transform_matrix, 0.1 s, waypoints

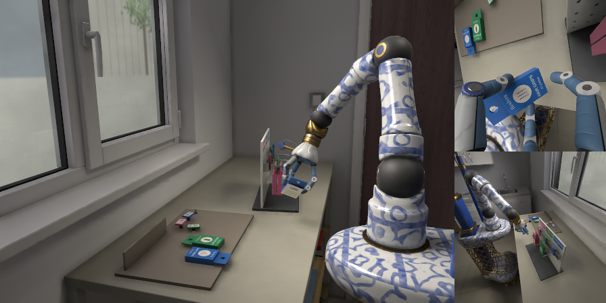R 360 -213 976, 31 39 -87, -52 -69 -50, 66, tips 0 -40 147, 40 23 147, -33 19 147. Base. Camera 174 983 1351, 32 -92 -21, -95 -33 -2
matrix: 0.795 -0.522 0.310 0.360 -0.607 -0.691 0.392 -0.213 0.009 -0.499 -0.866 0.976; gripper: 0.066; thumb: 0.000 -0.040 0.147; index: 0.040 0.023 0.147; middle: -0.033 0.019 0.147
base: 0.000 0.000 0.000

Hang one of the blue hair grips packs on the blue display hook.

matrix: 0.735 -0.589 0.336 0.350 -0.677 -0.620 0.395 -0.234 -0.024 -0.518 -0.855 0.976; gripper: 0.052; thumb: 0.000 -0.033 0.146; middle: -0.027 0.011 0.145
